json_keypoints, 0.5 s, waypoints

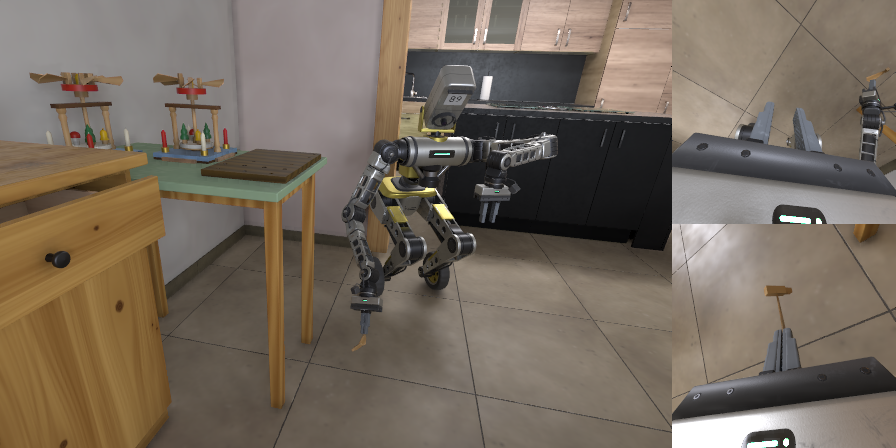R 432 -410 193, 61 -25 -75, -59 -78 -22, 1. L 434 21 605, 0 0 -100, -7 -100 0, 28. Base. Camera 1471 -818 1032, -90 25 -36, 25 97 4
{"right": {"points": [359.5, -379.3, 283.2, 438.2, -401.6, 194.8, 426.0, -417.6, 190.4]}, "left": {"points": [434.2, 21.2, 724.9, 432.2, -3.1, 605.0, 435.6, 45.1, 604.8]}, "base": [0.0, 0.0, 0.000]}

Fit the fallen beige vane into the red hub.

{"right": {"points": [368.9, -270.8, 402.0, 454.2, -259.3, 317.7, 444.8, -276.2, 308.7]}, "left": {"points": [456.5, 1.6, 684.7, 453.9, -22.5, 564.8, 459.9, 25.4, 564.7]}, "base": [0.1, 0.0, 0.000]}
